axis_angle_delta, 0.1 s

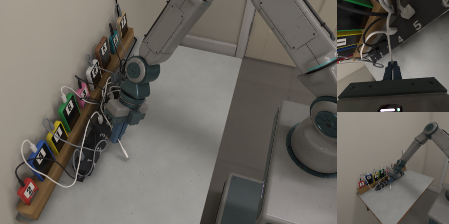R 586 87 52, 24 50 -83, -47 -69 -55, 3. Base. Camera 281 528 891, 18 -55 -81, -95 -31 -1

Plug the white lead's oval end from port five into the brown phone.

position: 0.0 0.2 0.5; rotation: 0.90 -0.40 -0.15 6.8; gripper: 0.0
base: 0.0 0.0 0.0
